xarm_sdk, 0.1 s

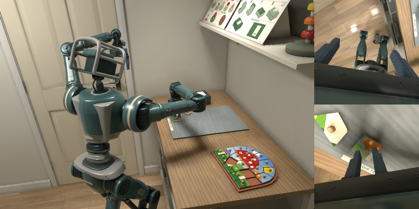R 493 -186 47, 0 0 -100, -9 -100 0, 24. L 386 158 388, 0 0 -100, 0 -100 0, 110. Base. Camera -760 -851 834, 75 49 -44, 52 -85 -7
right.set_servo_cartesian([493.1, -186.0, 46.8, 179.7, -0.1, -5.0])
right.set_gripper_position(188)
left.set_servo_cartesian([385.9, 157.9, 388.3, 180.0, 0.0, 0.1])
left.set_gripper_position(850)
base.move(0.0, 0.0, 0.0)

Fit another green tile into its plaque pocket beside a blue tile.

right.set_servo_cartesian([493.1, -186.0, 36.8, 179.7, -0.1, -5.0])
left.set_servo_cartesian([385.4, 158.1, 388.7, 180.0, 0.0, 0.1])
base.move(0.1, 0.1, 0.0)
